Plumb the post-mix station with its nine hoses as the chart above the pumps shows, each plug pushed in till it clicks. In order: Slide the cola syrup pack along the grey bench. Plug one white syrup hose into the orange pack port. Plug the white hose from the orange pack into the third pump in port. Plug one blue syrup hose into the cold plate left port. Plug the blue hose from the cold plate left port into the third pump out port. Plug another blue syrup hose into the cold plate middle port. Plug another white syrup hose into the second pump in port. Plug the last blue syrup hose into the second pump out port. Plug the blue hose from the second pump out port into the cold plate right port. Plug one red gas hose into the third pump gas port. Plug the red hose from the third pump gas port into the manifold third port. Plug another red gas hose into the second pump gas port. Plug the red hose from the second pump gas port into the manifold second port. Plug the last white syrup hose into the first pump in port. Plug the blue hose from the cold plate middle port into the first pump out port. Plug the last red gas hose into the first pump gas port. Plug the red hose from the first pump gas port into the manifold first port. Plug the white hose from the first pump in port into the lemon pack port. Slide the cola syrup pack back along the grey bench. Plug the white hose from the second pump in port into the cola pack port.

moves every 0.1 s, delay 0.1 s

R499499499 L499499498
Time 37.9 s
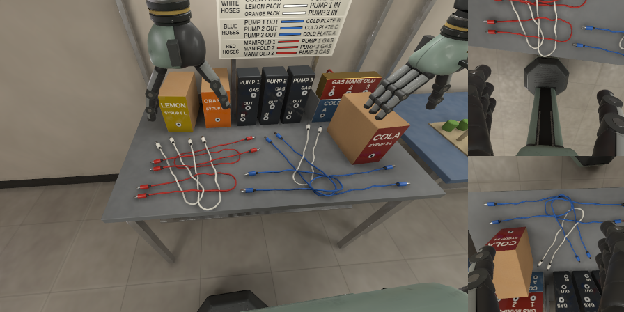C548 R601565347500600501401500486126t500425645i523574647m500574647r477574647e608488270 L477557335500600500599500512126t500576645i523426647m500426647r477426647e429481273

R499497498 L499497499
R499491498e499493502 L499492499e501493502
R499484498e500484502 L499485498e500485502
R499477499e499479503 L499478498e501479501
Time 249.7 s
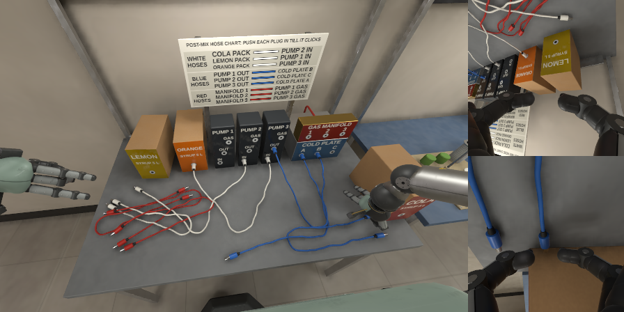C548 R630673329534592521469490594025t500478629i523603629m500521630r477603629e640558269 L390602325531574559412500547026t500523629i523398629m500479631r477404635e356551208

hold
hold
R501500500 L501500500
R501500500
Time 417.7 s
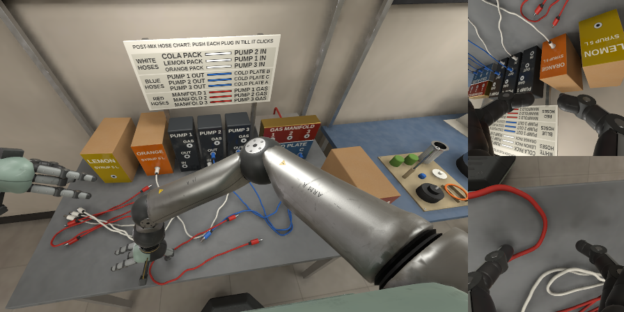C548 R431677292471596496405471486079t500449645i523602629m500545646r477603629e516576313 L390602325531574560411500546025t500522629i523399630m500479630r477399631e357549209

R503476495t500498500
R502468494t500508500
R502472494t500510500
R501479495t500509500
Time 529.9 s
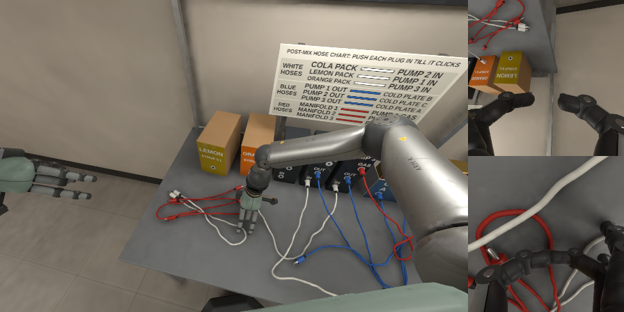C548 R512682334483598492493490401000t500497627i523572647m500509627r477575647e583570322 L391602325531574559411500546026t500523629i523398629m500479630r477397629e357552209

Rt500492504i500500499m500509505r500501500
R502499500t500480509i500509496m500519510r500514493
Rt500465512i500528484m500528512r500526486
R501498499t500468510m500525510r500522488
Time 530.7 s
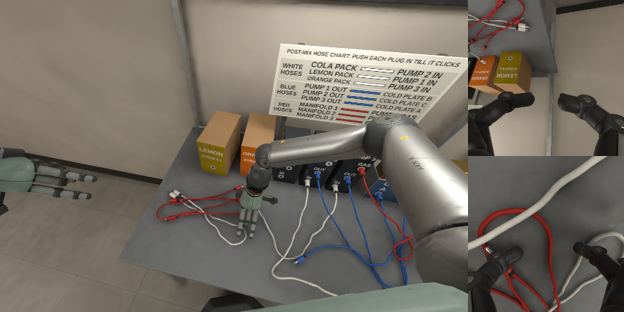C548 R512681335483598492493491401062t500462639i523597634m500542642r477597634e584569323 L391602325531574559411500546026t500523629i523398629m500479630r477397629e357552209

R503494499t500496499m500499500
R506486499t500500498r500502498
R507481498t500501500
R507482498t500502501m500499500
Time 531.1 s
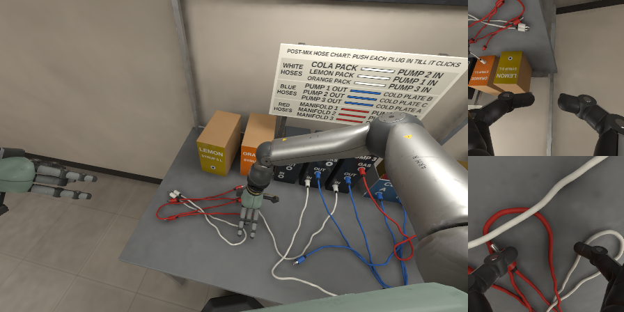C548 R513678335483598492493490401068t500456639i523602629m500542642r477601631e585567322 L391603325531574559411500546026t500523629i523398629m500479630r477397629e357552208

R505488499t500501502
R503494499
hold
hold
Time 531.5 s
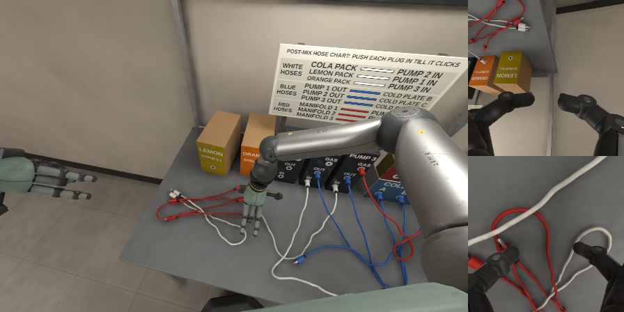C548 R514673334483598492493490401066t500458640i523602629m500541642r477601631e588564322 L390602325531574559411500546026t500523629i523398629m500479630r477397629e356552209

Rt500501499m500499499r500502498
Rt500504494m500495494
Rt500508490m500492490
Rt500510490m500490490r500502498
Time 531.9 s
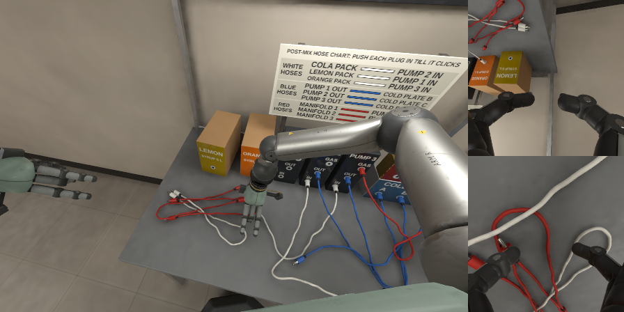C548 R515673334483598492493490401060t500460638i523602629m500537639r477601631e588564322 L390602325531574559411500546026t500523629i523398629m500479630r477397629e357552209

Rt500509493m500490494
Rm500490497
Rt500504499m500494499
Rt500503500m500495500
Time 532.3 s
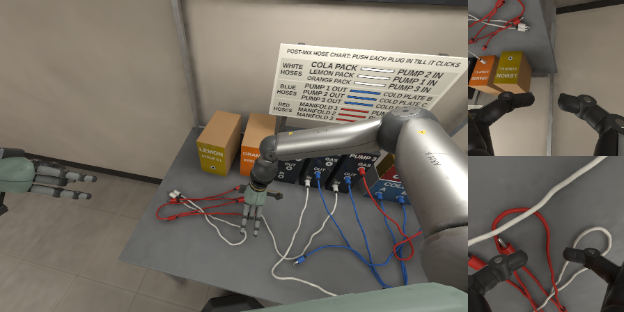C548 R515673334483598492493490401038t500470628i523602629m500526631r477600631e588564322 L390603325531574559411500546026t500523629i523398629m500479630r477397629e357552209

Rt500503501m500496500
Rt500504501
Rt500505501
Rt500505499i500499501m500496498r500502498
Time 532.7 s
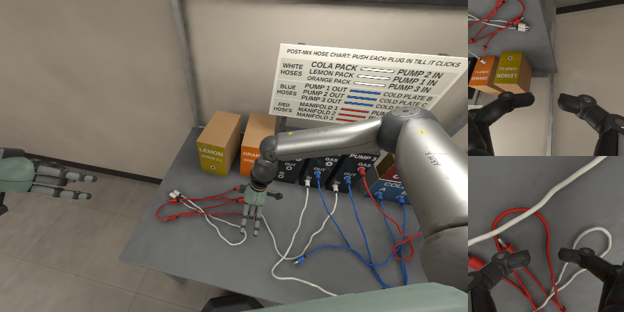C548 R515673334483598492493490401030t500474629i523602629m500521631r477600631e588564322 L390602325531574559411500546026t500523629i523398629m500479630r477397629e357552209

Rt500499500i500500499m500499500
Rt500502500i500500499
Rt500503499i500498501m500493498r500502498
Rt500501500i500501500m500501500r500503497
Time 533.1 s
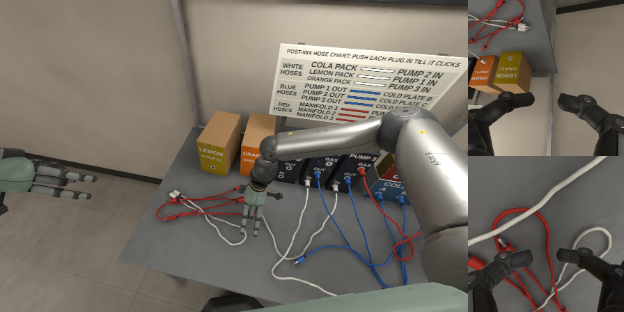C548 R515673334483598492493490401026t500476629i523602629m500520630r477599632e588564322 L390603325531574559411500546026t500523629i523398629m500479630r477397629e357552209

Rt500501500i500500501r500504496
Ri500501500r500504496
Rm500502501r500503498
R501500499t500501500m500500501r500503497
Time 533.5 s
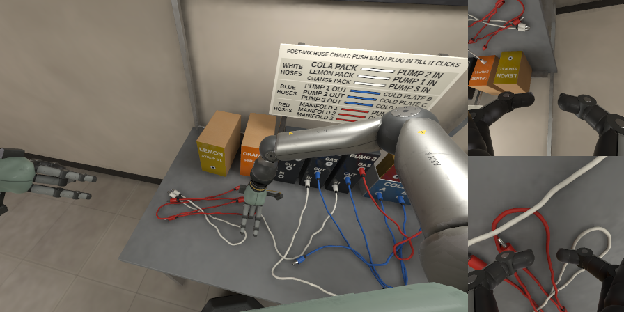C548 R515673334483598492493490401025t500478629i523602629m500520630r477599632e588564322 L390602325531574559411500546026t500523629i523398629m500479630r477397629e357552209

R498505498t500504500m500496500r500503497
R495512497t500505499m500494498r500501499
R495517496t500500501i500501499m500499500r500501499
R496518496t500502500m500499500
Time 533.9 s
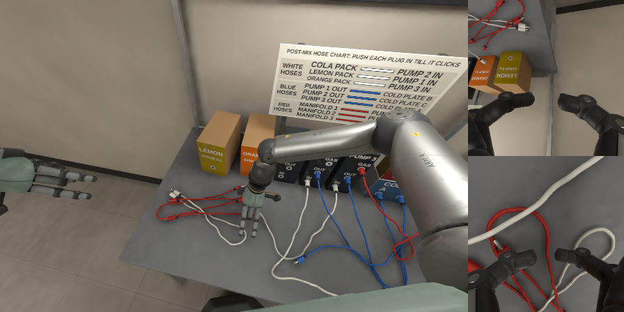C548 R513676334483598492493490401018t500481629i523602630m500516630r477602630e587566322 L390602325531574559411500546026t500523629i523398629m500479630r477397629e357552209

R497516498t500506497i500499501m500490495r500498502
R499514498t500499500i500500499m500500501r500500501
R500511498t500500501i500502498r500501499
R501509498t500498501m500505503r500501499
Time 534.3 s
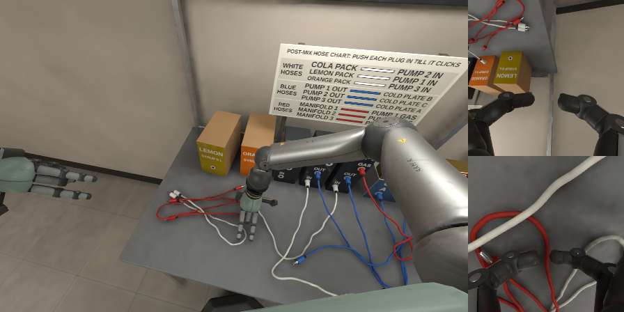C548 R512683333483598492493490401013t500483628i523600632m500513629r477602630e584571322 L391603325531574559411500546026t500523629i523398629m500479630r477397629e357552209

R501506499
Rt500499501r500503497
Ri500503497r500503497
Rt500498503
Ri500502498m500499500r500502498
Rt500502503m500496500
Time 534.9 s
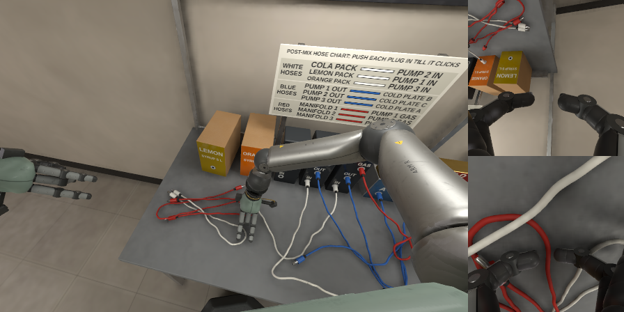C548 R511685334483598492493491401016t500483627i523601631m500516631r477601631e583572322 L390603325531574559411500546026t500523629i523398629m500479630r477397629e357552209

R501502498t500503502m500495500
Rm500495500
Rt500503502m500495500
Rm500495500
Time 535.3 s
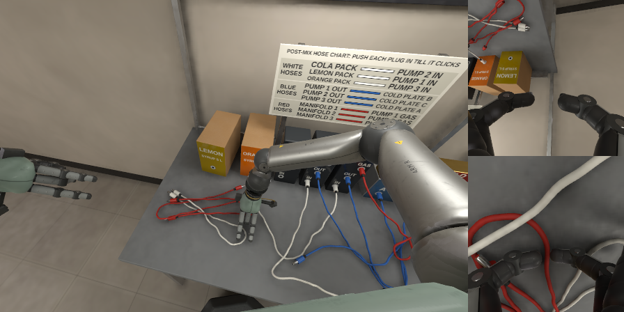C548 R511685334483598492493491401008t500486627i523600631m500512630r477600631e583572322 L391603325531574559411500546026t500523629i523398629m500479630r477397629e357552209

Rt500502502m500495500
Rt500502501m500495500
R502502498t500503501m500495500
Rt500503501m500495500
Rt500499501m500498499
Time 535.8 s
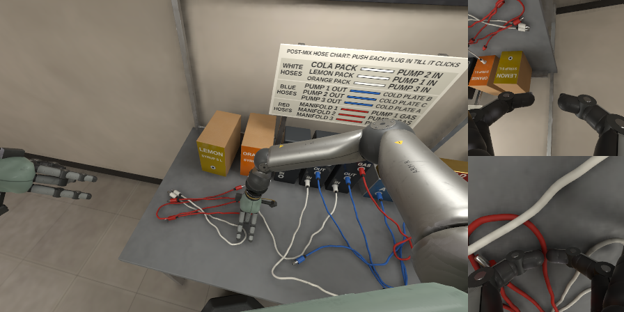C548 R511685334483598492493491401002t500489628i523600631m500508631r477600631e583572322 L391603325531574559411500546026t500523629i523398629m500479630r477397629e357552209

Rt500501499i500501499m500495497r500501499
Rt500502499i500497502m500493496r500497502
Ri500495504r500495504
Ri500495504r500495504
Ri500497502r500497502
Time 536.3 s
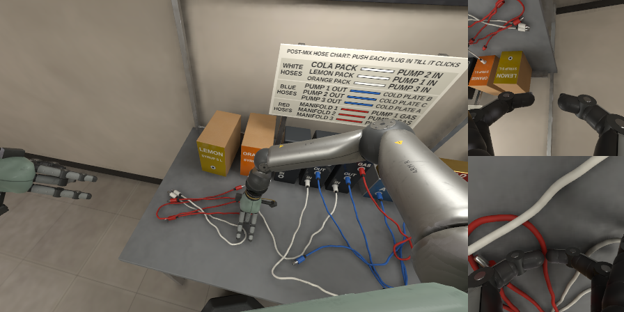C548 R511685333483598492493491401001t500489628i523595636m500507631r477595636e583572322 L391603325531574559411500546026t500523629i523398629m500479630r477397629e357552209

hold
hold
hold
Ri500499501r500503498
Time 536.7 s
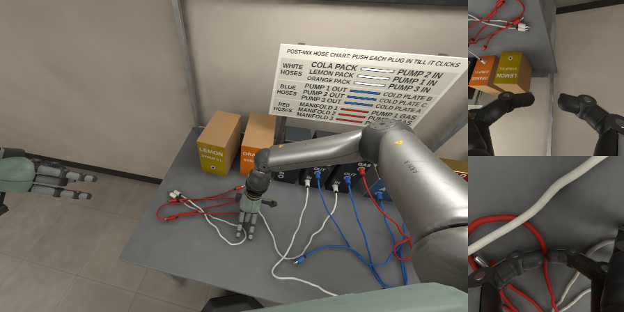C548 R511685333483598491493490401001t500489628i523592638m500507631r477588640e583572322 L391603325531574559411500546026t500523629i523398629m500479630r477397629e357552209

Rr500503498
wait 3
R502499499t500504499i500499500m500491495r500503498
R502496499t500511494i500501499m500481487r500504497
R502493499t500517488i500500499m500472476r500503498e500492502
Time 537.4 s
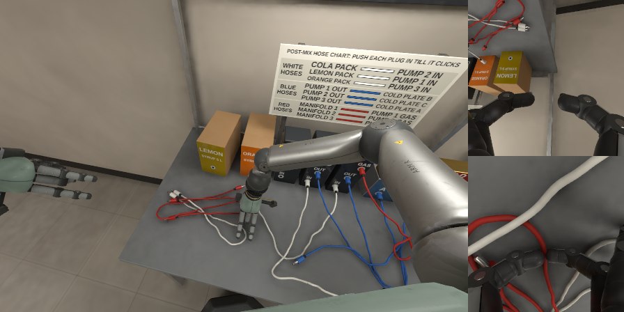C548 R512684333483598491493490401001t500489628i523591638m500507631r477590639e583572322 L391603325531574559411500546026t500523629i523398629m500479630r477397629e357552209

R501491499t500520485i500501500m500469471r500500499e500492502
R500493499t500519487i500500499m500471474r500499501
Rt500516490i500499501m500475480r500497502
R501499499t500512492i500494503m500479484r500493504
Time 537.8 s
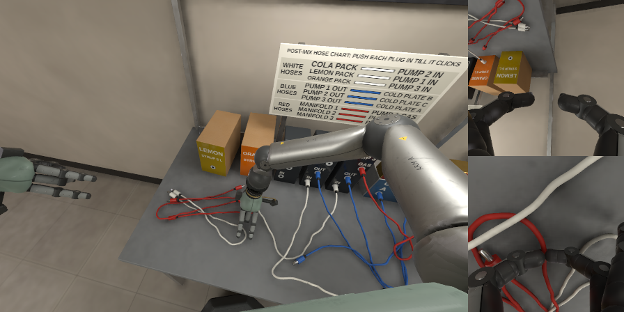C548 R512681333483598492493490401000t500490628i523589640m500506631r477591639e583569322 L390602325531574559411500546026t500523629i523398629m500479630r477397629e357552209

Rt500510494i500493504m500482488r500494504
R500498499i500495503r500496502
R496491499501499500500i500496502r500498501
R492482499502498499500r500500499
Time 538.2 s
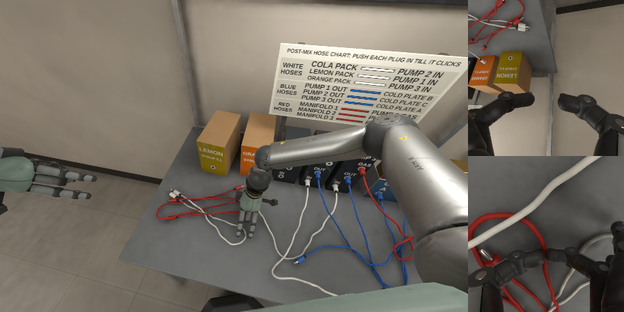C548 R511681333483598492493490401000t500489629i523583643m500507632r477585643e583569322 L390602325531574559411500546026t500523629i523398629m500479630r477397629e357552209

R490477499502497499500r500499500
R489476499502497499500i500498500r500497501
R488476500503497499500i500498500r500495502
R487475500503496499500i500498501r500495502
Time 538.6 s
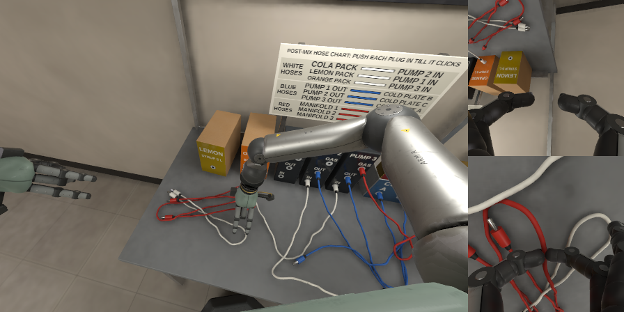C548 R506671333484599494497494400000t500489629i523580644m500507632r477582643e581564324 L390602325531574559411500546026t500523629i523398629m500479630r477397629e357552209

R488476499503496498500i500498501r500496502
R487476499504495498500
R486477499504495499500
R486476500504494499500
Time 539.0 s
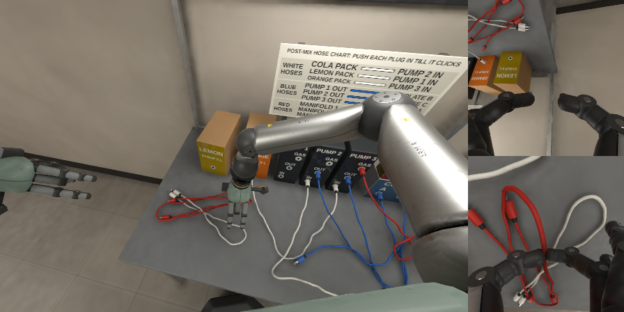C548 R500661333487599499504499400000t500489629i523578645m500507632r477578645e576558326 L391602325531574559411500546026t500523629i523398629m500479630r477397629e357552209

R487477500505494499500e485482503
R486477500505494499500
R486477499505493499500
R485477499505493499500
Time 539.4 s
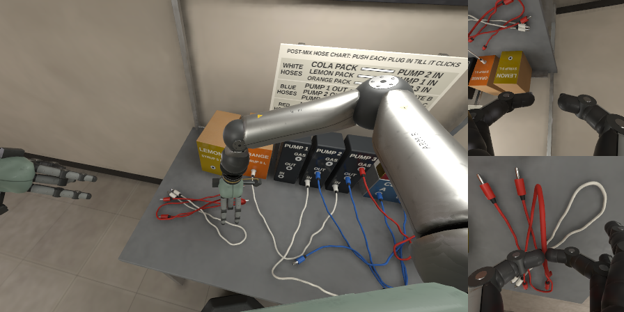C548 R494652333489599504513506401000t500489629i523578645m500507632r477578645e570551327 L391602325531574559411500546026t500523629i523398629m500479630r477397629e357552209

R485477500505493499500
R486477500505493499500
R485477500506493499500
R486478499506493499500
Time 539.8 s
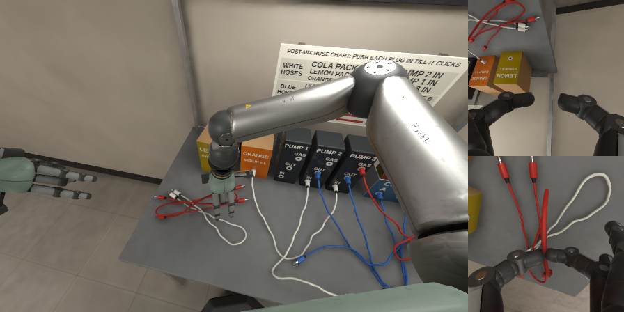C548 R487642334489599511524513404000t500489629i523578645m500507632r477578645e564545327 L391602325531574559411500546026t500523629i523398629m500479630r477397629e357552209

R487480499505494499500
R489483500504495500500
R495490500502497500500
R500497499
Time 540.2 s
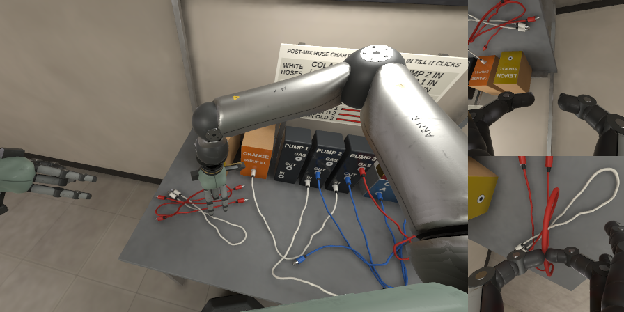C548 R482634334489598517532519407000t500489629i523578645m500507632r477578645e558539326 L391602325531574559411500546026t500523629i523398629m500479630r477397629e357552209

hold
hold
hold
R501499499
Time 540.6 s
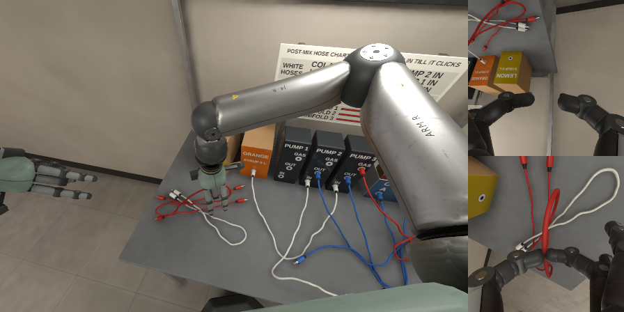C548 R482634334489598517532519407000t500489629i523578645m500507632r477578645e558538326 L391602325531574559411500546026t500523629i523398629m500479630r477397629e357552209

R500497499500499500500
R497489500502497500500
R494480500504495500500
R491473499505493500500e494481496
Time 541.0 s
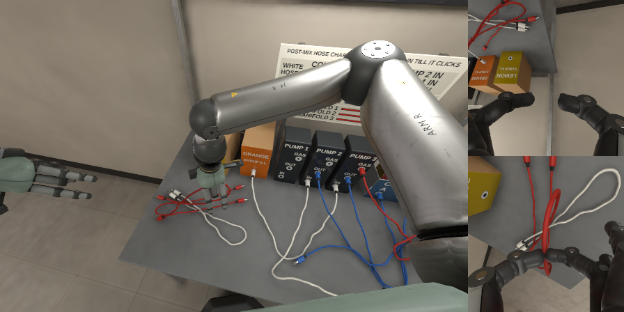C548 R481631334489598518535521409000t500489629i523578645m500507632r477578645e557537326 L391602325531574559411500546026t500523629i523398629m500479630r477397629e357552209

R490470499505492500500e493480495
R490470499505492500500e494479494
R490471500505492501500e493473491
R490471500505492501500e493469489
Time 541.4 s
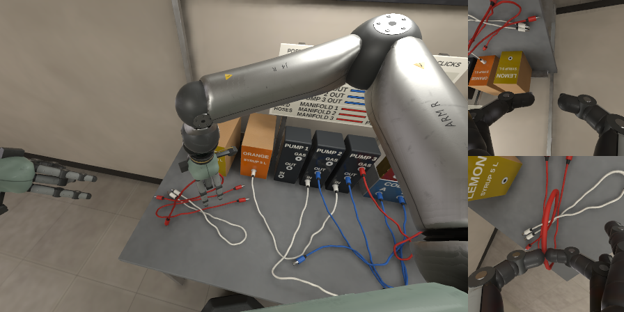C548 R476619334486596524545528415000t500489629i523578645m500507632r477578645e555528324 L391602325531574559411500546026t500523629i523398629m500479630r477397629e357552209

R490470500505492500500e494474490
R489471499505492500500e495481492
R488470499505492501500e496484492
R488470498504492501500e497484492
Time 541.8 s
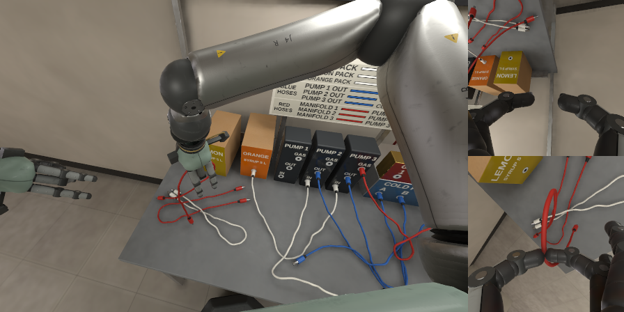C548 R470606335482594530555534424000t500489629i523578645m500507632r477578645e553517320 L391602325531574559411500546026t500523629i523398629m500479630r477397629e357552209

R489471497504492501500
R488472497504492502500
R487473496504493502500
R486473496503493502500
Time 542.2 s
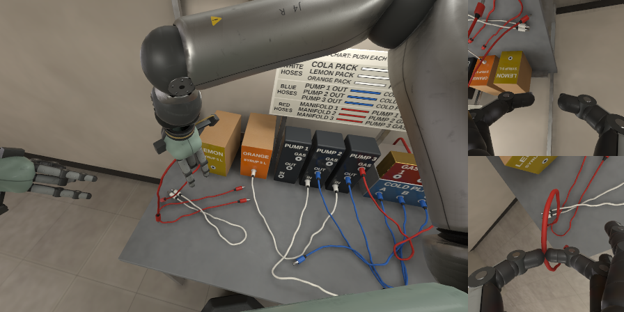C548 R465594334477592533563540433000t500489629i523578645m500507632r477578645e552510316 L391602325531574559411500546026t500523629i523398629m500479630r477397629e357552209

R486473495503492502500
R486473495503492503500
R486474494503493503500
R485473494503493503500
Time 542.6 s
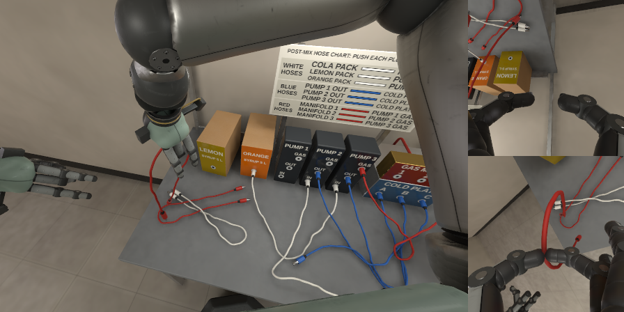C548 R458583332470589534569545442000t500489629i523578645m500507632r477578645e551506313 L391602325531574559411500546026t500523629i523398629m500479630r477397629e357552209

R485473494503493502500
R487476495503494502500
R490481496502495502500t500512493m500480486
R495489497501497501500t500514491m500477483
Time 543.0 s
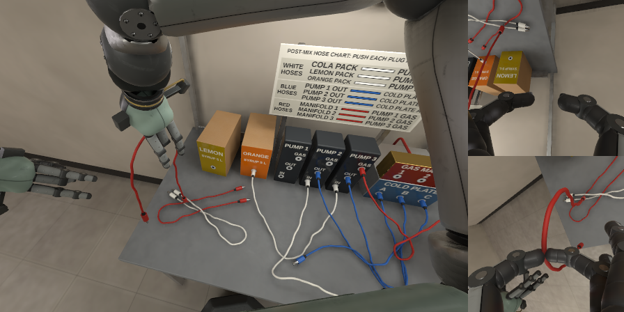C548 R451572331464587535572549451000t500489629i523578645m500507632r477578645e550501310 L391602325531574559411500546026t500523629i523398629m500479630r477397629e357552209

Rt500516489m500475479
Rt500518487m500472476
Rt500515490i500498501m500476481r500498501
Rt500511492i500497501m500481486r500497501
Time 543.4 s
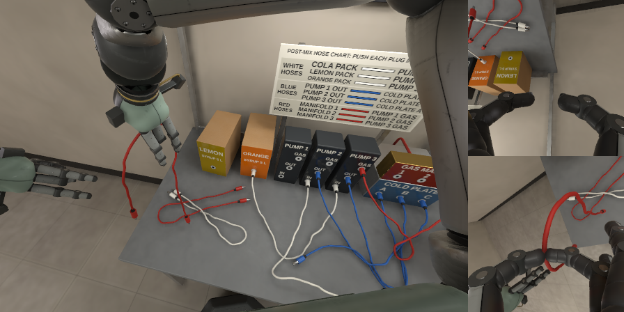C548 R450570330464586535573550453000t500490629i523578645m500506632r477578645e549501310 L391602325531574559411500546026t500523629i523398629m500479630r477397629e357552209

Rt500511493i500498501m500481487r500498500
Ri500500499r500500499
R502499498i500501499r500502499
Ri500502499
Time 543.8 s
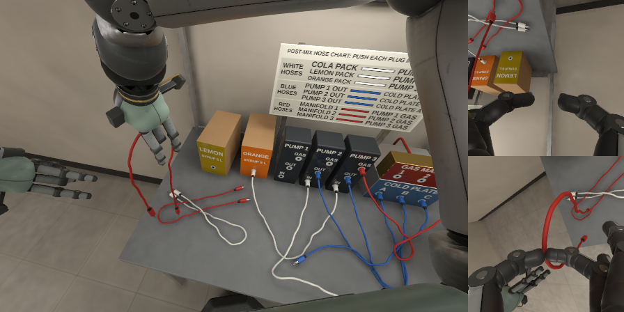C548 R450570330464586535573550453000t500489630i523575646m500507632r477575646e550501310 L391602325531574559411500546026t500523629i523398629m500479630r477397629e357552209

R502499499
hold
hold
hold
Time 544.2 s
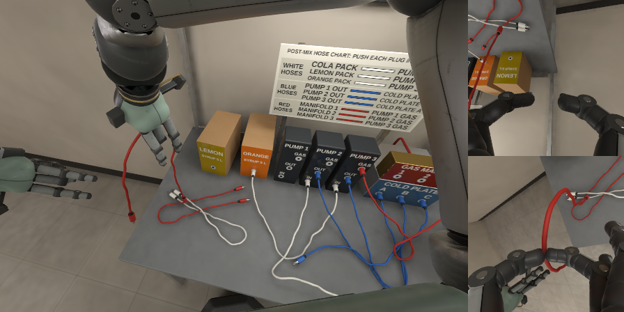C548 R450570330464586535573550453000t500489630i523578645m500507632r477577645e550501310 L391602325531574559411500546026t500523629i523398629m500479630r477397629e357552209

hold
hold
hold
hold
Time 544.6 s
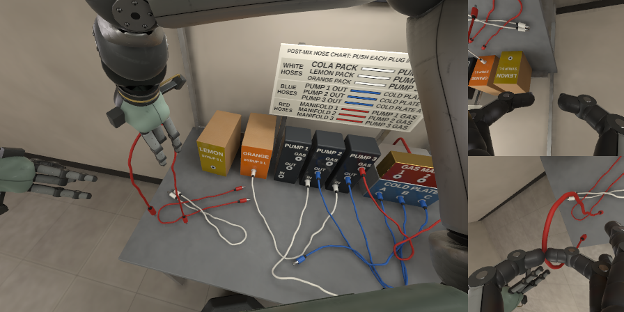C548 R450570330464586535573550453000t500489630i523578645m500507632r477577645e550501310 L391602325531574559411500546026t500523629i523398629m500479630r477397629e357552209

hold
hold
hold
hold
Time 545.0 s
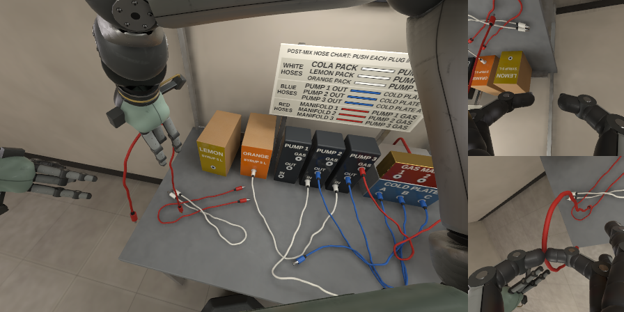C548 R450570330464586535573550453000t500489630i523578645m500507632r477577645e550501310 L391602325531574559411500546026t500523629i523398629m500479630r477397629e357552209

hold
hold
hold
hold
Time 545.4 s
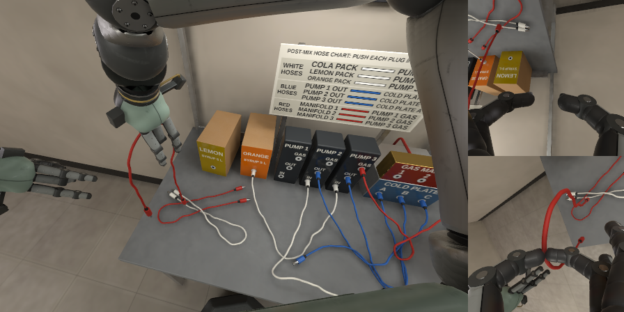C548 R450570330464586535573550453000t500489630i523578645m500507632r477577645e550501310 L391602325531574559411500546026t500523629i523398629m500479630r477397629e357552209

hold
hold
hold
hold
